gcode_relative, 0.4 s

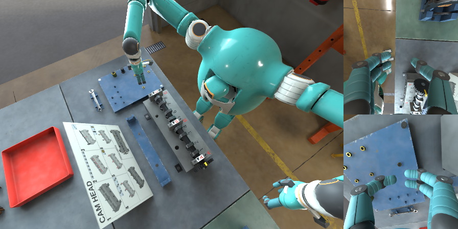R 317 -387 94, -1 0 -100, 51 86 -1, 15, tips 0 -17 129, 12 15 130, -12 16 131. L 384 391 228, -1 1 -100, 97 -26 -1, 42, tips 0 31 145, 12 -29 146, -12 -29 147. Base. Camera 597 123 822, -29 -29 -91, -68 73 -1

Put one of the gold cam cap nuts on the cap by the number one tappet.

T1 G91 G1 X-1.8 Y-5.3 Z-39.6 A-0.1 B-0.4 C-21.5 S15.0
T2 G91 G1 X0.0 Y0.0 Z0.0 A0.0 B0.0 C0.0 S42.5
